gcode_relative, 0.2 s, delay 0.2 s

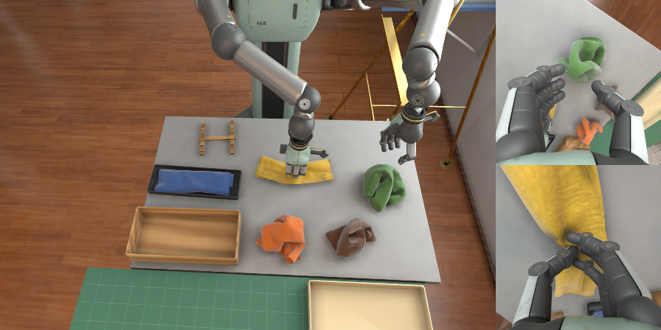R 603 75 800, 6 -1 -100, 100 -6 6, 0, tips 0 -8 144, 23 -7 143, 0 9 148, -23 -4 144. L 625 365 955, 9 1 -100, 93 34 9, 39, tips 0 29 145, 23 -28 147, 0 -28 146, -23 -28 147. Base. Camera 1269 -16 1870, -54 -6 -84, -5 100 -4

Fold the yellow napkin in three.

T1 G91 G1 X0.3 Y-0.3 Z7.0 A0.0 B0.0 C0.0 S0.1
T1 M100 (middle) 0.0 -1.1 -0.4
T2 G91 G1 X0.0 Y0.0 Z0.0 A0.0 B0.0 C0.0 S38.8
